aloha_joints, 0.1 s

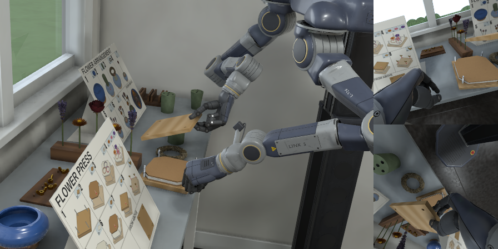R joints 37 40 -115 129 2 -93 -94, 348 -26 165, 94 18 -30, -32 12 -94, 6, tips 16 35 124, 25 56 126, 5 56 126, -10 43 56, -22 42 51. L joints 105 65 -132 113 54 -20 25, 360 234 72, 4 -40 -92, -100 6 -7, 0, tips 14 -38 125, 16 -55 126, 6 -43 74, -10 -40 66, -22 -39 60. Torso joints 647. Base. Camera 534 1426 730, -10 -92 -37, -99 8 9
[1.833, 1.142, -2.297, 1.969, 0.950, -0.355, 0.431, 0.00, 0.014, -0.038, 0.125, 0.016, -0.055, 0.126, 0.006, -0.043, 0.074, -0.010, -0.040, 0.066, -0.022, -0.039, 0.060, 0.646, 0.700, -2.014, 2.245, 0.035, -1.631, -1.646, 0.06, 0.016, 0.035, 0.124, 0.025, 0.056, 0.126, 0.005, 0.056, 0.126, -0.010, 0.043, 0.056, -0.022, 0.042, 0.051, 0.647, 0.000, 0.000, 0.000]

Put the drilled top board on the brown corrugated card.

[1.834, 1.142, -2.300, 1.968, 0.950, -0.352, 0.429, 0.00, 0.015, -0.038, 0.125, 0.015, -0.055, 0.126, 0.006, -0.043, 0.074, -0.010, -0.040, 0.066, -0.021, -0.039, 0.060, 0.302, 0.554, -1.890, 2.033, -0.232, -1.764, -1.570, 0.00, 0.016, 0.064, 0.110, 0.021, 0.043, 0.120, 0.005, 0.044, 0.119, -0.011, 0.044, 0.055, -0.021, 0.041, 0.052, 0.648, 0.000, 0.000, -0.001]
